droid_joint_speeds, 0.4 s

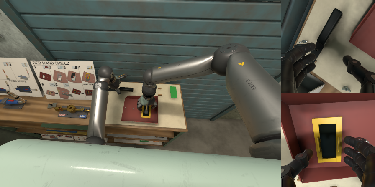R joints 86 7 -121 91 -58 -5 83, 461 -11 71, 1 1 -100, -2 100 1, 61, tips 0 -39 145, 23 39 146, 0 39 147, -23 39 146. L joints 10 -5 4 101 -16 -95 39, 577 205 117, 29 -5 -96, -86 -46 -24, 54, tips 0 39 145, 23 -33 147, 0 -33 147, -23 -33 147. Torso joints 908. Base. Head 4 57. Camera 125 6 771, 53 4 -84, 8 -100 0

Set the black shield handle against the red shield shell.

[0.00, 0.00, 0.00, 0.00, 0.00, 0.00, 0.00, 0.51, 0.000, 0.000, 0.000, 0.000, 0.000, 0.000, 0.000, 0.000, 0.000, 0.000, 0.000, 0.000, 0.30, -0.03, 0.07, -0.48, -0.20, 0.02, -0.40, 0.65, 0.000, -0.008, -0.002, 0.000, 0.007, -0.002, 0.000, 0.007, -0.002, 0.000, 0.007, -0.002, 0.000, 0.000, 0.000, 0.000, 0.00, 0.00]
